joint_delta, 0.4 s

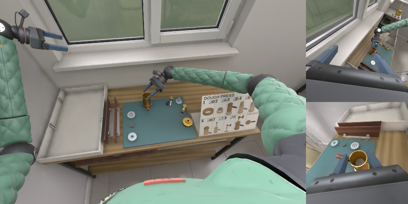R joints 53 45 -79 85 -49 61 -95, 732 -134 137, -27 83 -49, 95 31 0, 57. L joints 38 24 -4 96 -101 93 -43, 867 252 484, 28 -81 -51, -95 -31 -2, 110. Torso joints 921. Camera 138 -19 851, 58 -15 -80, -25 -97 0

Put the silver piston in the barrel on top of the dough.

R527519483535460487544500
